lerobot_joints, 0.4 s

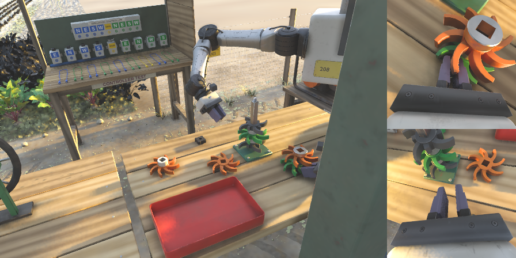R joints 81 96 -105 113 -40 48 -87, 367 -416 931, 25 75 -61, 95 -32 0, 18. L joints 62 28 -93 94 120 -33 111, 446 -46 823, -17 -85 -50, -98 20 0, 9. Torso joints 310. Base. Camera 1286 -17 1491, -74 -43 -52, -46 88 -7
{"right_j1.pos": 81.1, "right_j2.pos": 96.2, "right_j3.pos": -104.7, "right_j4.pos": 112.7, "right_j5.pos": -39.8, "right_j6.pos": 48.1, "right_j7.pos": -87.3, "right_grip.pos": 19, "left_j1.pos": 61.8, "left_j2.pos": 28.3, "left_j3.pos": -93.5, "left_j4.pos": 94.1, "left_j5.pos": 119.9, "left_j6.pos": -33.0, "left_j7.pos": 111.3, "left_grip.pos": 10, "t1.pos": 310.2, "forward.pos": 0.0, "left.pos": 0.0, "turn_left.pos": 0.0}

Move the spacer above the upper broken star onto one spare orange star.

{"right_j1.pos": 82.6, "right_j2.pos": 95.9, "right_j3.pos": -105.5, "right_j4.pos": 127.1, "right_j5.pos": -52.4, "right_j6.pos": 43.9, "right_j7.pos": -74.6, "right_grip.pos": 19, "left_j1.pos": 61.8, "left_j2.pos": 28.2, "left_j3.pos": -93.5, "left_j4.pos": 94.0, "left_j5.pos": 120.0, "left_j6.pos": -33.1, "left_j7.pos": 111.4, "left_grip.pos": 0, "t1.pos": 310.5, "forward.pos": 0.1, "left.pos": 0.1, "turn_left.pos": 0.0}
